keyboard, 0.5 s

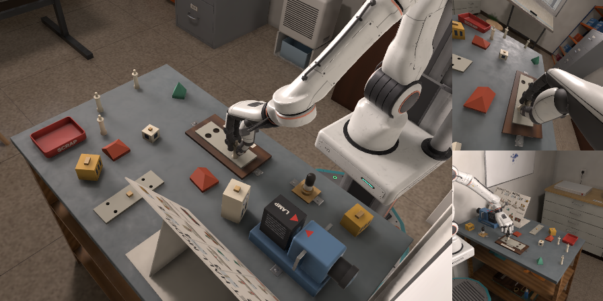R 80 787 742, -7 100 -1, -50 -3 87, 0, tips 22 56 176, 36 79 179, 9 73 177, -15 61 79, -31 59 72. Camera 849, 4 73 68, 100 -6 0

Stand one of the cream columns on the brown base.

> z8 thumb -2 -13 2 index 3 13 2 middle 0 7 0
